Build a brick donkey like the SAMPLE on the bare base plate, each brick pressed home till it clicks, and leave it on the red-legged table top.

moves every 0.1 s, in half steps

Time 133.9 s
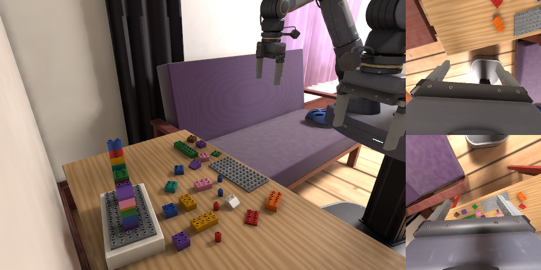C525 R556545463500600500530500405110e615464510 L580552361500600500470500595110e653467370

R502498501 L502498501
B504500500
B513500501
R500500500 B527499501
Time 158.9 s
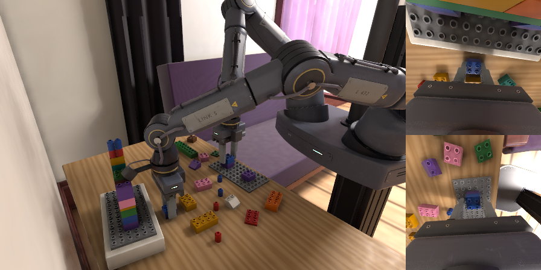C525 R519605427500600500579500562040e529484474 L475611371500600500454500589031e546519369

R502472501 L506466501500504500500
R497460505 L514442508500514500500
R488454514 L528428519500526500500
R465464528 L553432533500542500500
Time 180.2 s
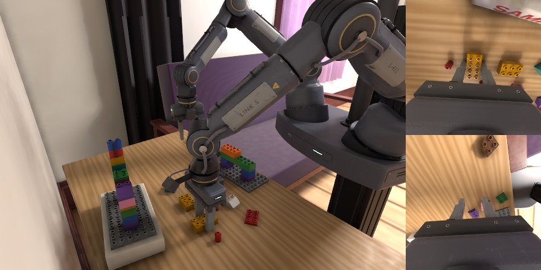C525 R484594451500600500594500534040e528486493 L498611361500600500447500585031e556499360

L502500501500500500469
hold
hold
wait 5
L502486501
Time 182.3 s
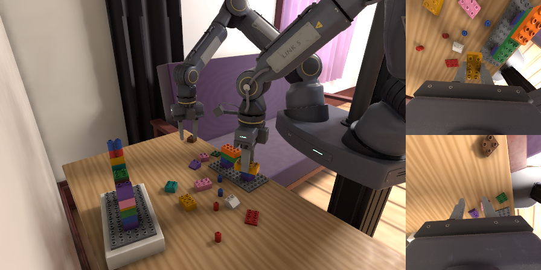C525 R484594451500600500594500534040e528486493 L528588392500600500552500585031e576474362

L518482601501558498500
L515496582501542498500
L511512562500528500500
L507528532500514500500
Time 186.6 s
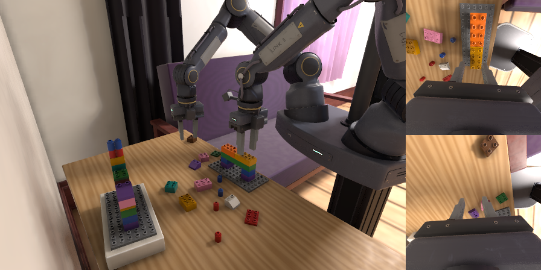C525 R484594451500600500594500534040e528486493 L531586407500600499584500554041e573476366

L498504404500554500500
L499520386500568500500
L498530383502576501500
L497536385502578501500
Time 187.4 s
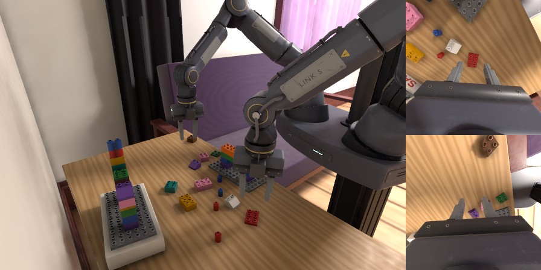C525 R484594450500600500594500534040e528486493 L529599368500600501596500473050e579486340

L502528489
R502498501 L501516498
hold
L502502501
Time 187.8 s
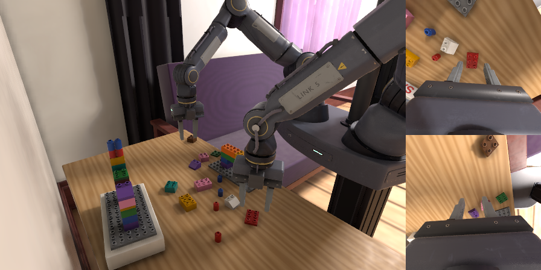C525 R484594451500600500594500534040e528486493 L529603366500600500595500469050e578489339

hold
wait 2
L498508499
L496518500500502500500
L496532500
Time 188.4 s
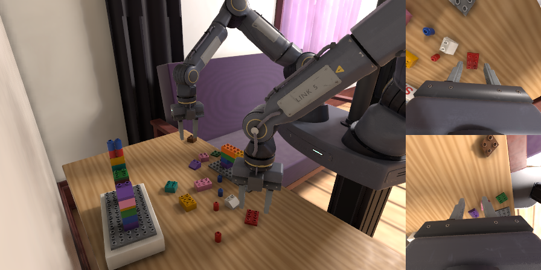C525 R484594451500600500594500534040e528486493 L529605366500600500595500469050e576490339

L498538499
L501534498
L502520501499500502460
L502510501499500502460
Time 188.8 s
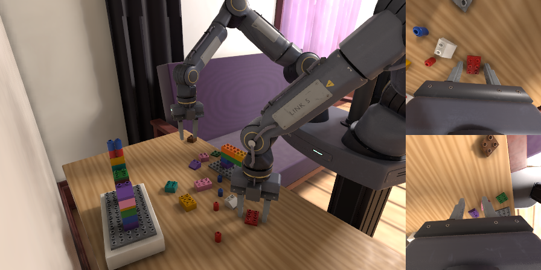C525 R484594450500600500594500534040e528486493 L528612366500600500595500468050e573494339

L503504499500500500460
L501500498500500500460
L502498501500500500467
hold
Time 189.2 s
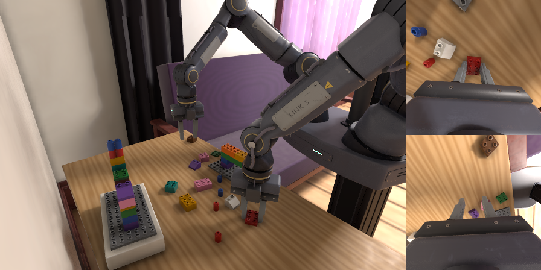C525 R484594451500600500594500534040e528486493 L529612366500600500595500468031e573494339

hold
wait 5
L502484501500498500500
L501466503500496500500
L499442518500486500500
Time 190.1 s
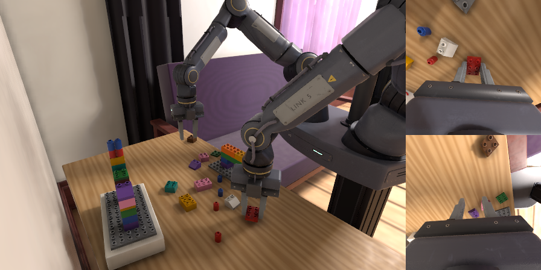C525 R484594450500600500594500534040e528486493 L528608367500600500596500470031e574493339

L499428538500474500500
L497422572500458500500
L496426599500444500500e495458557
L493434621500432500500
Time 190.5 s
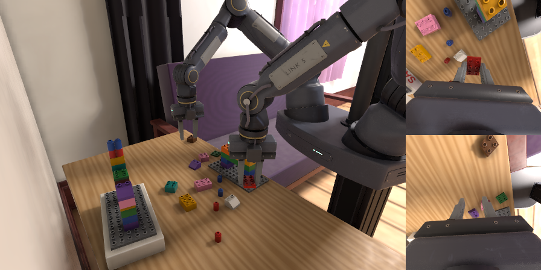C525 R484594451500600500594500534040e528486493 L527593383500600500600500503031e576483347

L492446625500430500500
L494454630500428500500
L495464624503436499500
L494480610503448499500
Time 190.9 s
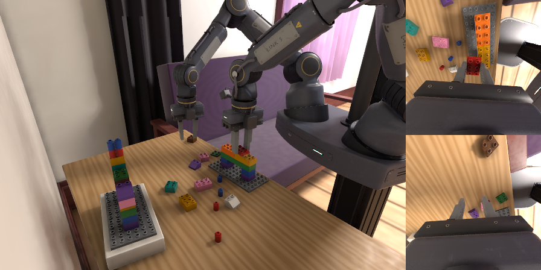C525 R484594451500600500594500534040e528486493 L525584409500600500587500549031e572477365

L496496588500462500500
L498516555500478500500
L500528528502488501500
L499526509502494501500
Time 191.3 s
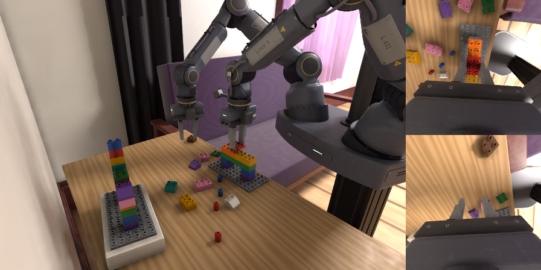C525 R484594451500600500594500534040e528486493 L524588419500600500579500561031e567479375

L502514501
L503506499
hold
hold
L501498498
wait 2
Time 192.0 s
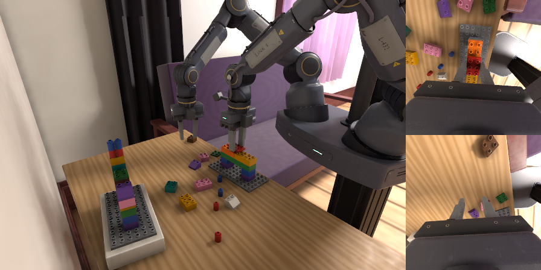C525 R484594451500600500594500534040e528486493 L524589419500600500579500562031e566480376

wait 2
L501502498
L501504498
L503508499
L502510501
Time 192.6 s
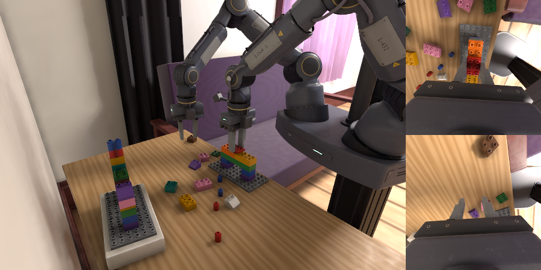C525 R484594451500600500594500534040e528486493 L524590419500600500579500562031e565480376

L502512501
L503514499
L503522499
L503524499
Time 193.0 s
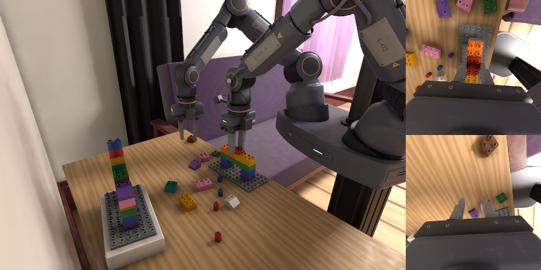C525 R484594451500600500594500534040e528486493 L524592419500600500579500562031e564481376

L503522499
hold
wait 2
L503512499500500500510
L503502499
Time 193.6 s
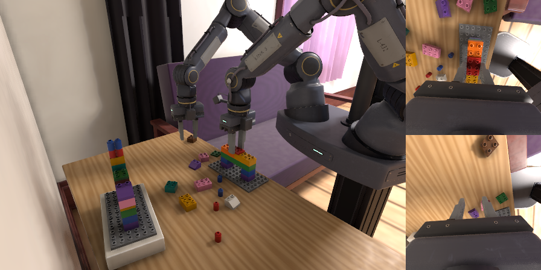C525 R484595451500600500594500534040e527487493 L524592419500600500579500562031e564481376

L503500499
hold
hold
hold
hold
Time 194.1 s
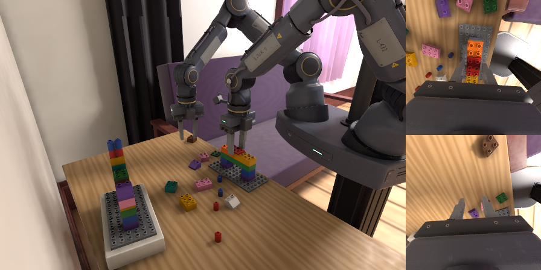C525 R484594451500600500594500534040e528486493 L524592419500600500579500562041e565481376

L503496499
L503486499
L501474498500498500500
L494462494500490500500
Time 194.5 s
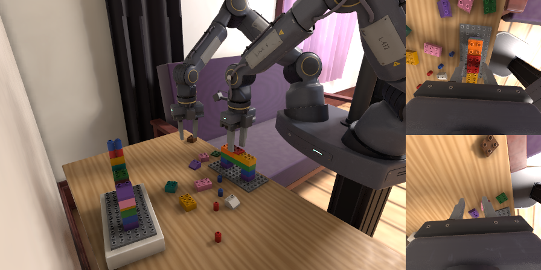C525 R484594451500600500594500534040e528486493 L524588419500600500578500563041e566480376

L484458488500478500500
L473472480500466500500
L460488470500456500500
L452504463500444500500
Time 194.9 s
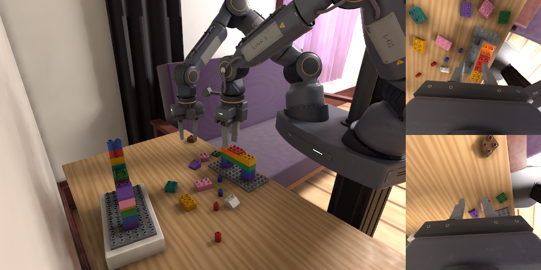C525 R484594451500600500594500534040e528486493 L517584414500600500559500581041e567478375

L448514458500434500509
L450520459500428500500e476526502
L449524461500426500500
L450528462500426500500
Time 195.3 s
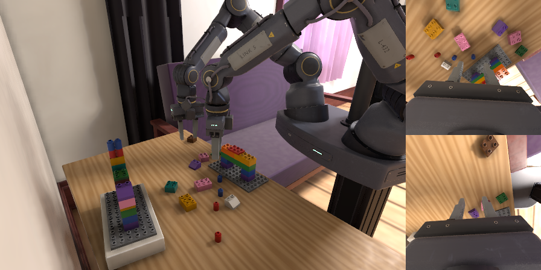C525 R484594451500600500594500534040e528486493 L506588406500600500512500599050e563483375

L449532464499428502500
L455538467499434502500
L463542472500446500500
L475542479500460500500
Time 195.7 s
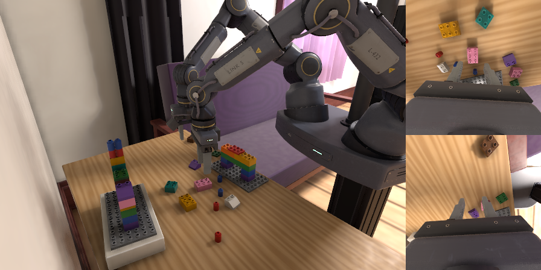C525 R484594451500600500594500534040e528486493 L497596400501600500468500595050e557490378

L486538488499472502500
L496526495501486503500
L500514500
L503506499500500500500
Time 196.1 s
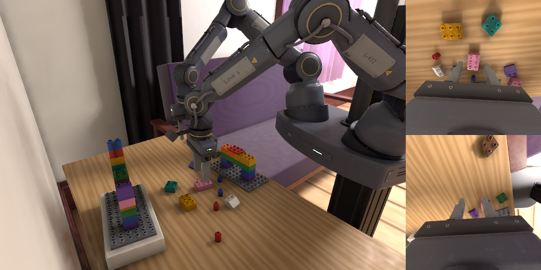C525 R484594451500600500594500534040e528486493 L496602399500600500459500591050e555494379

hold
hold
L500506500
L498518499
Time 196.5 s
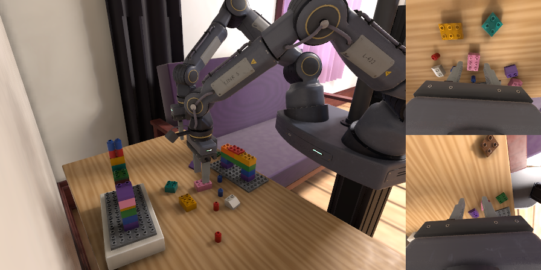C525 R484594451500600500594500534040e528486493 L496603399500600500459500591050e554494379

L499532497
L501540498
L501532498
L503520499500500500460
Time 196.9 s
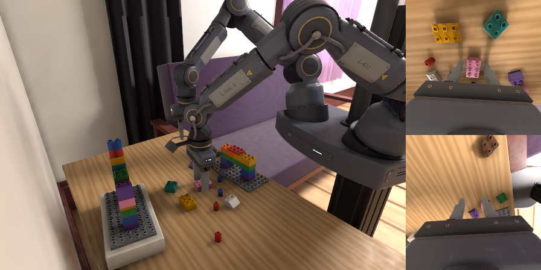C525 R484594451500600500594500534040e528486493 L495610399500600500459500591050e552499380

L503508499502500501460
L503504499500500500460
L500502500500500500460
L502500501499500502469
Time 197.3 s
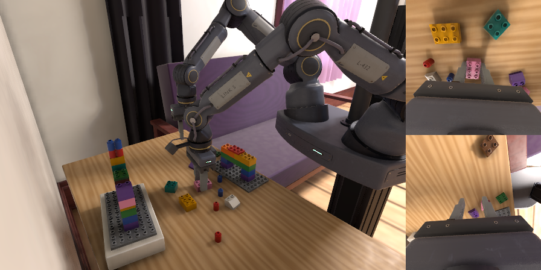C525 R484594451500600500594500534040e528486493 L495611399500600500459500591031e551500380

hold
L503500499500500500500
hold
hold
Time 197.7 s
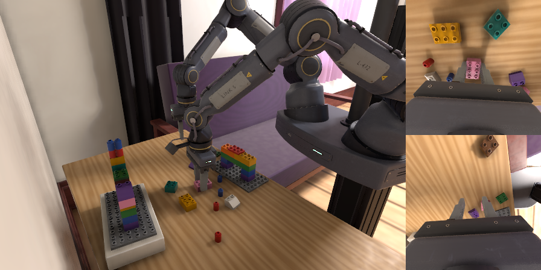C525 R484594451500600500594500534040e528486493 L495611399500600500459500591031e551500380

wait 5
R515500490 L503484499500502500500
R531502479 L506466501500508500500
R553508464 L522440506499526502500
R566516457 L541428510500546500500
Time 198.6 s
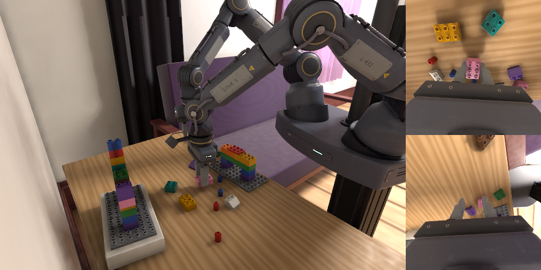C525 R489595447500600500594500534040e529485491 L497605399500600500466500594031e554495379

R560524461 L559426513500566500500
R541530473 L573434514501578498500
R520524486 L578444517500582500500
R507514495 L578450517500582500500e546458464
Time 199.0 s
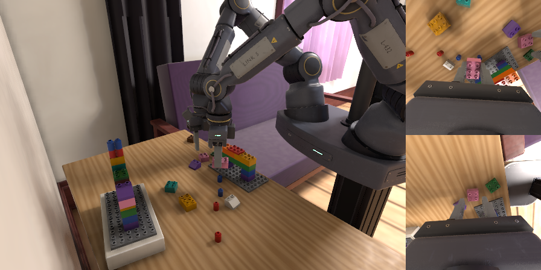C525 R498601441500600500594500534040e528485486 L510591402500600500518500598031e564482373

R500506500 L581454519498582499500
L582460518499578497500
L578472517499564497500
L570488515501552498500
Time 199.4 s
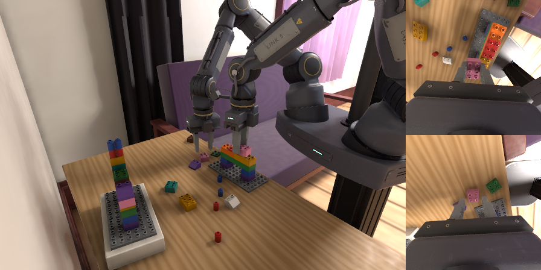C525 R498602441500600500594500534040e528486485 L527583406500600500567500575031e574475368

L547510511500534500500
L527526506500520500500
L510526503500508500500
L503516502
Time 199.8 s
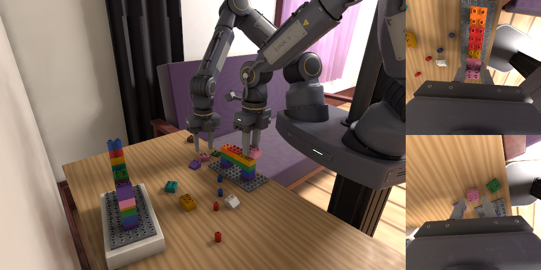C525 R498602441500600500594500534040e528486485 L533587408500600500579500562031e574474368

L502506501500500500500
hold
hold
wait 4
R503508499 L503500499
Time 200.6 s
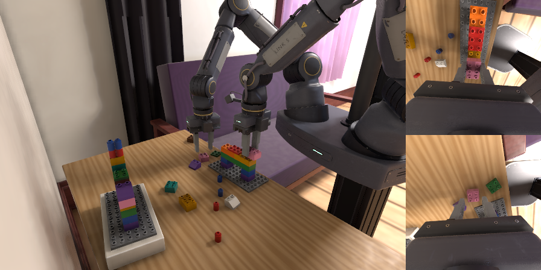C525 R498602441500600500594500534040e528486485 L533588408500600500579500562031e573475368

R503518499500502500500 L502502501
R501532498 L502506501
R500538500 L502508501
R502534501 L503510499
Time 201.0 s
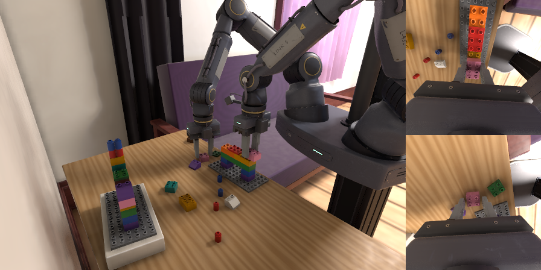C525 R498609441500600500594500533040e525489483 L533589408500600500579500562031e573475368

R502520501500500500460 L503510499
R503508499 L503514499
R500502500 L503520499
R500500500 L503518499
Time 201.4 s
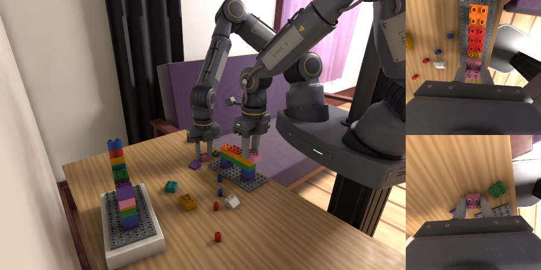C525 R498611441500600500594500533031e524491482 L533590408500600500579500562031e572476369

L503518499
L503520499
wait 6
L503510499500500500510
L503502499
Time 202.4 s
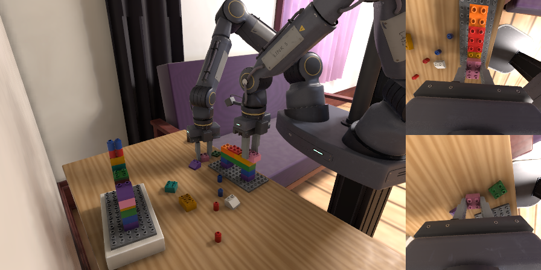C525 R498611441500600500594500533030e524491482 L533590408500600500579500562031e572476369

L503500499
hold
hold
hold
hold
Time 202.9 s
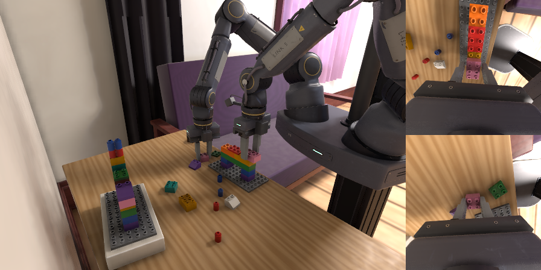C525 R498611441500600500594500533030e524491482 L533590408500600500579500562041e572476369

L503496499
L503484499
L500468500
L493454496500498500500
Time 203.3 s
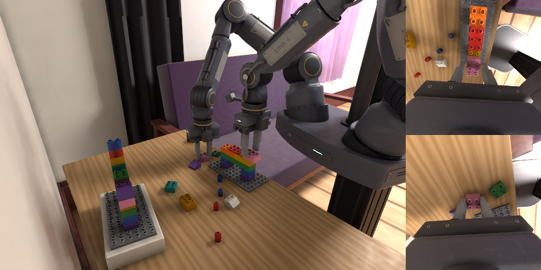C525 R498611441500600500594500533030e524491482 L533586408500600499579500562041e574474368

L484450488500494500500
L461464471500486500500
R503498499 L439484453500478500509
R501486498 L415512439500470500500
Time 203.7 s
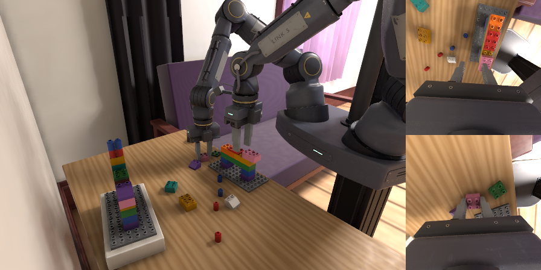C525 R498611441500600500594500533030e524491482 L523580401500600500571500570041e576474365

R501468498499498502500 L398528436500462500500
R505442499499492502500 L385538447500456500500
R513422494500486500500e529462526 L377540468501454503500
R529406482500480500500e539454525 L371540495501452503500
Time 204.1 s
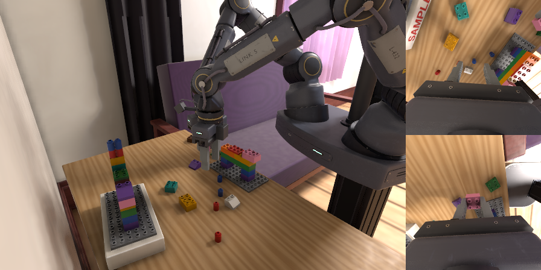C525 R499598440500600499592501540030e528485486 L499588391500600500546500589050e563486365

R547402471501474498500e544452516 L373540516499456502500
R564416461501470498500e542458503 L388540530499464502500
R573434454500472500500e535468492 L404542530499470502500
R566468457500478500500 L435540520499480502500
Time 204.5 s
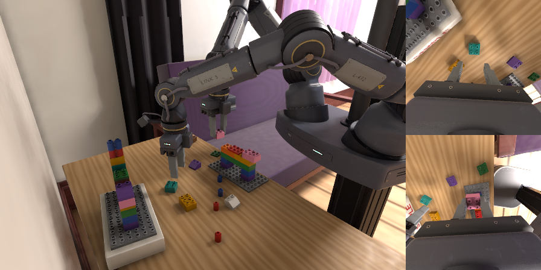C525 R512582432500600500582501557030e537475488 L477596396501600500523500597050e549506376

R553494464500486500500 L461538515501488503500
R533520480501492498500 L483528509501494503500
R517532491500494500500 L495516504
R506528497 L500506500
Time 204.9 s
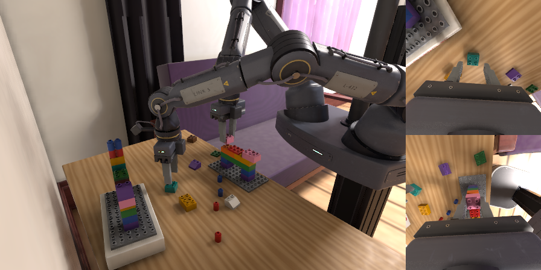C525 R518587428500600500579500562030e537475484 L473602397500600500519500598050e545515380

R501514498
R501504498
hold
R503500499
R502500501
hold
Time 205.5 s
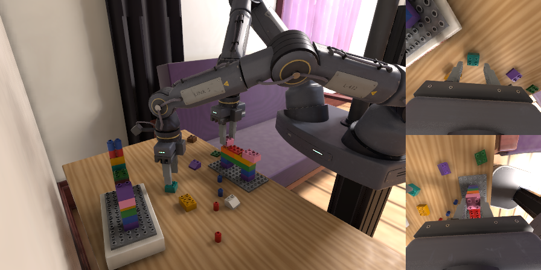C525 R518588428500600500579500562030e536476483 L474602397500600500519500598050e545515380

hold
hold
R504500498 L500508500
R505500496 L496518500
R505502496 L497534501
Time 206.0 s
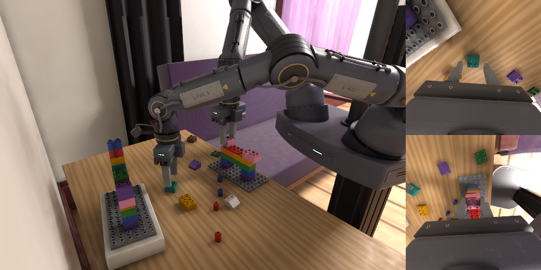C525 R518588427500600500579500562030e536476483 L473604397500600500519500598050e545517381

R503504499 L500540500
R502504501 L503534499
R502504501 L501520498500500500460
R503506499 L501508498500500500460
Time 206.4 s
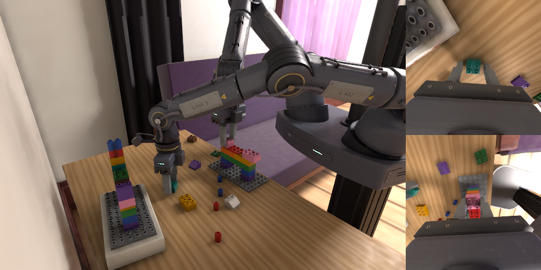C525 R518589427500600500579500562030e536477482 L473611397500600500519500598050e544522381

R503510499 L503502499500498500460
R503516499 L503500499499498502460
R503524499 L502500501499500502468
R503526499
